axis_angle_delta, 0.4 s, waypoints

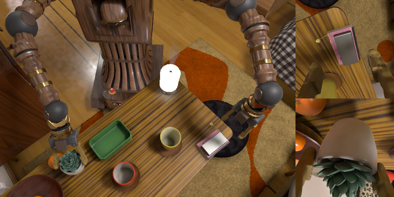R 723 -105 579, 63 13 -77, -20 98 0, 87. L 561 484 632, 11 -13 -99, 77 63 1, 70. Camera 860 186 1383, -46 -3 -89, -7 100 0

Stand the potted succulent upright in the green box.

right position: -11.4 12.0 2.2; rotation: 0.00 -0.03 1.00 18.0; gripper: 8.1
left position: 0.0 0.0 0.0; rotation: -0.76 -0.64 -0.12 0.1
